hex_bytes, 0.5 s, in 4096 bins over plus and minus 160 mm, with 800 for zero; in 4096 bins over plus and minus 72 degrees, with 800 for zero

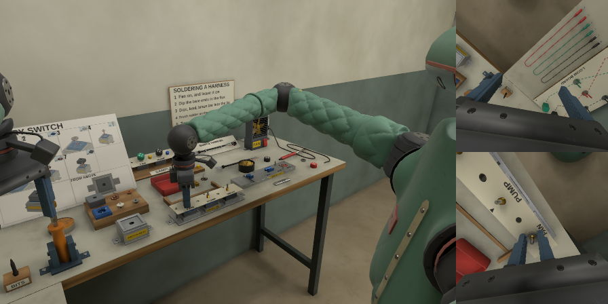R -134 483 802, 0 100 0, 22 0 -98, 22. L -329 273 373, 0 100 0, -31 0 -95, 110. Base. Camera 535, 0 37 93, 100 1 0

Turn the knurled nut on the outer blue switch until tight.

7FF8027FD800807AAEFFF801805801800800800000800800800
